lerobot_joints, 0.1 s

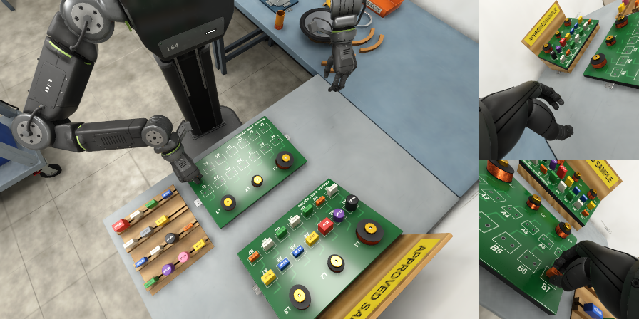R joints 28 59 -60 133 -160 72 -117, 404 -176 22, 0 0 -100, 99 14 0, 5, tips 12 30 105, 20 48 106, 5 48 105, -9 36 47, -18 35 43. L joints 112 102 -118 138 67 -55 28, 382 327 153, 0 0 -100, -97 25 0, 39, tips 12 -14 105, 20 -65 106, 5 -65 105, -8 -33 56, -18 -32 50. Torso joints 743. Base. Camera 658 -136 702, -32 15 -94, 48 88 -2
{"right_j1.pos": 28.3, "right_j2.pos": 58.8, "right_j3.pos": -59.6, "right_j4.pos": 133.3, "right_j5.pos": -159.9, "right_j6.pos": 71.8, "right_j7.pos": -117.5, "right_grip.pos": 7, "right_thumb_x.pos": 12.5, "right_thumb_y.pos": 30.4, "right_thumb_z.pos": 104.8, "right_index_x.pos": 19.8, "right_index_y.pos": 48.1, "right_index_z.pos": 105.6, "right_middle_x.pos": 4.7, "right_middle_y.pos": 48.5, "right_middle_z.pos": 105.3, "right_ring_x.pos": -8.9, "right_ring_y.pos": 35.6, "right_ring_z.pos": 46.7, "right_little_x.pos": -18.4, "right_little_y.pos": 34.7, "right_little_z.pos": 43.0, "left_j1.pos": 112.4, "left_j2.pos": 101.7, "left_j3.pos": -117.9, "left_j4.pos": 137.7, "left_j5.pos": 66.6, "left_j6.pos": -55.5, "left_j7.pos": 27.7, "left_grip.pos": 48, "left_thumb_x.pos": 12.3, "left_thumb_y.pos": -13.7, "left_thumb_z.pos": 104.8, "left_index_x.pos": 20.1, "left_index_y.pos": -64.8, "left_index_z.pos": 105.6, "left_middle_x.pos": 5.4, "left_middle_y.pos": -65.0, "left_middle_z.pos": 105.3, "left_ring_x.pos": -8.1, "left_ring_y.pos": -33.4, "left_ring_z.pos": 55.6, "left_little_x.pos": -18.0, "left_little_y.pos": -32.4, "left_little_z.pos": 49.8, "t1.pos": 743.4, "forward.pos": 0.0, "left.pos": 0.0, "turn_left.pos": 0.0}

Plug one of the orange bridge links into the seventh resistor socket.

{"right_j1.pos": 28.0, "right_j2.pos": 58.7, "right_j3.pos": -59.7, "right_j4.pos": 132.9, "right_j5.pos": -160.3, "right_j6.pos": 71.4, "right_j7.pos": -117.5, "right_grip.pos": 0, "right_thumb_x.pos": 15.0, "right_thumb_y.pos": 51.9, "right_thumb_z.pos": 95.3, "right_index_x.pos": 17.3, "right_index_y.pos": 36.1, "right_index_z.pos": 100.6, "right_middle_x.pos": 4.7, "right_middle_y.pos": 38.5, "right_middle_z.pos": 100.3, "right_ring_x.pos": -9.1, "right_ring_y.pos": 35.8, "right_ring_z.pos": 46.3, "right_little_x.pos": -18.0, "right_little_y.pos": 34.6, "right_little_z.pos": 43.0, "left_j1.pos": 112.4, "left_j2.pos": 101.7, "left_j3.pos": -117.9, "left_j4.pos": 137.7, "left_j5.pos": 66.6, "left_j6.pos": -55.5, "left_j7.pos": 27.7, "left_grip.pos": 48, "left_thumb_x.pos": 12.5, "left_thumb_y.pos": -13.8, "left_thumb_z.pos": 104.9, "left_index_x.pos": 20.2, "left_index_y.pos": -65.3, "left_index_z.pos": 105.5, "left_middle_x.pos": 5.3, "left_middle_y.pos": -65.7, "left_middle_z.pos": 104.9, "left_ring_x.pos": -8.1, "left_ring_y.pos": -33.4, "left_ring_z.pos": 55.7, "left_little_x.pos": -17.8, "left_little_y.pos": -32.4, "left_little_z.pos": 49.9, "t1.pos": 743.3, "forward.pos": -0.1, "left.pos": 0.0, "turn_left.pos": 0.0}
